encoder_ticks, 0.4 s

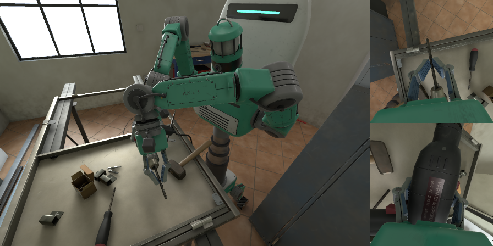R joints 160 -8 35 99 -23 -28 155, 525 18 184, 50 22 -83, 85 -29 44, 75. L joints 137 9 47 72 -61 -93 -66, 591 219 216, 14 45 -88, 95 -30 0, 7. Torso joints 232. Base. Camera 732 479 602, -54 -62 -57, -76 65 1
3866,1957,2445,3177,1784,1729,3811,75,3605,2149,2582,2863,1348,989,1295,7,232,0,0,2048

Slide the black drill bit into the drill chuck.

3866,1964,2451,3172,1784,1713,3803,67,3602,2138,2597,2866,1349,981,1314,0,232,0,0,2048
